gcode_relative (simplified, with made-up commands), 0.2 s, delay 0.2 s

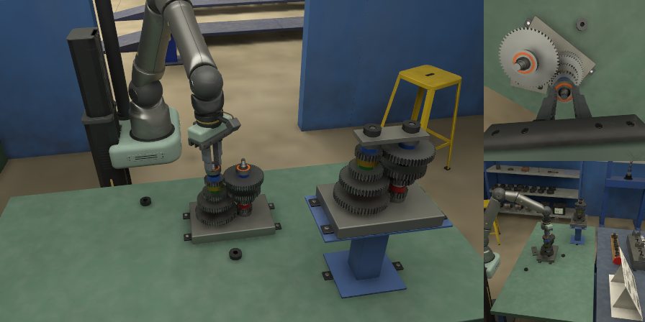R 225 -474 208, 1 -1 -100, -76 -65 0, 25. Base. Camera 170 -1362 797, 12 83 -55, 99 -16 -2

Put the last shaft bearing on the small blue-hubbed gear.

G91 G1 X0.0 Y-0.1 Z-5.8
